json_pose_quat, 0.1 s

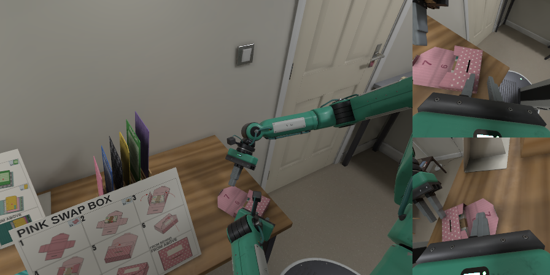R 543 100 71, -12 70 -70, 98 0 -18, 0. L 387 143 46, 11 -74 -66, -99 -14 -1, 30. Base. Camera 203 619 781, 52 -58 -62, -75 -67 -1
{"right": {"position": [0.543, 0.100, 0.071], "rotation": [0.325, -0.675, -0.628, -0.210], "gripper": 0.000}, "left": {"position": [0.387, 0.143, 0.046], "rotation": [0.266, 0.685, -0.601, 0.315], "gripper": 0.030}, "base": [0.000, 0.000, 0.000]}

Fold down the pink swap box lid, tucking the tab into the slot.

{"right": {"position": [0.584, 0.119, 0.063], "rotation": [0.352, -0.655, -0.645, -0.177]}, "left": {"position": [0.385, 0.144, 0.038], "rotation": [0.267, 0.689, -0.601, 0.305]}}
